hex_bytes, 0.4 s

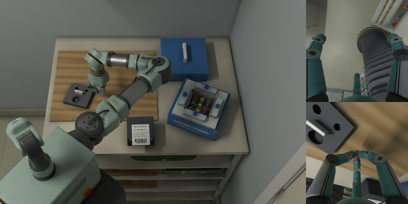R -193 1460 981, 0 100 -1, 100 0 -4, 9, tips 0 -12 146, 10 6 146, -12 6 146. L -666 1277 639, 0 100 0, 59 0 80, 142, tips 0 82 147, 71 -41 147, -71 -41 147. Base. Camera 2362, 3 84 54, 100 -4 0

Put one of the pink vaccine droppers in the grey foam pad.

8D756583280381192DFFF800800800800800800800800800800800800800800800000800800800800800800800800800800800800
